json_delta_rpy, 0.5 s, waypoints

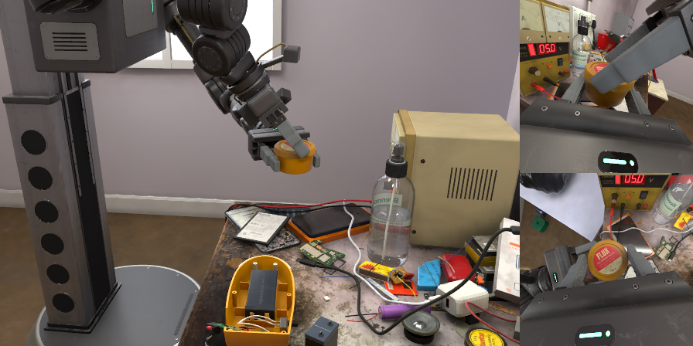R 503 -310 138, 58 15 -80, 26 -97 0, 71. L 503 -315 103, 39 -92 -5, -92 -39 0, 64. Camera 538 -1134 412, -11 92 -38, 99 12 0

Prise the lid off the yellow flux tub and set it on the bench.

{"right": {"position": {"x": 0.5, "y": -0.2, "z": 7.3}, "grip": 0.55}, "left": {"position": {"x": 0.2, "y": -0.3, "z": -0.3}, "grip": 0.49}}
